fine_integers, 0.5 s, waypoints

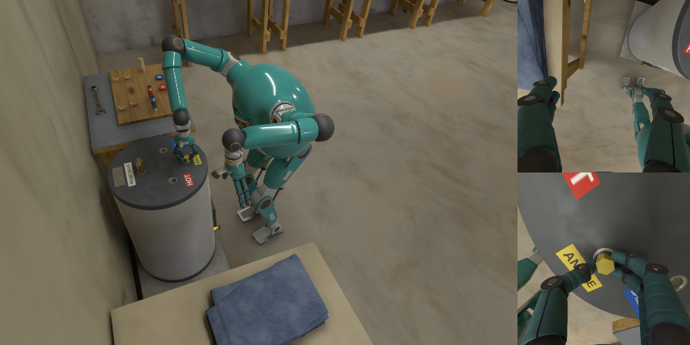R 437 -17 818, 1 0 -100, 82 -58 1, 15, tips 0 -15 144, 12 18 146, -12 14 145. L 424 428 1030, 0 0 -100, 0 -100 0, 126, tips 0 75 145, 12 -74 147, -12 -74 147. Base. Camera 813 1166 2001, -38 -57 -73, -85 52 3
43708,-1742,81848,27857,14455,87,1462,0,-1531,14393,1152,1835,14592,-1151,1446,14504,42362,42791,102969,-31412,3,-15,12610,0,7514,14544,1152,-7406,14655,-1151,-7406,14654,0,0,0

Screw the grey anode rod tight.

43892,-1404,81939,31198,3676,113,162,0,-1632,14393,1151,1951,14601,-1151,1550,14506,42377,42784,102936,-31415,3,-9,12610,0,7514,14544,1151,-7405,14654,-1151,-7406,14654,-10,3,-3
